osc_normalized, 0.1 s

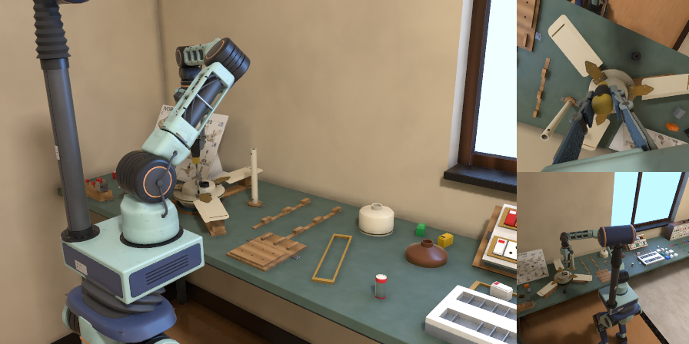R 448 318 255, -1 -1 -100, -60 80 -1, 31. Base. Camera -609 -947 689, 70 65 -31, 67 -74 -3

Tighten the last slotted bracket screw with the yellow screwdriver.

[-0.001, -0.006, 0.000, 0.000, 0.001, -0.333, 0.69, 0.000, 0.000, 0.000]
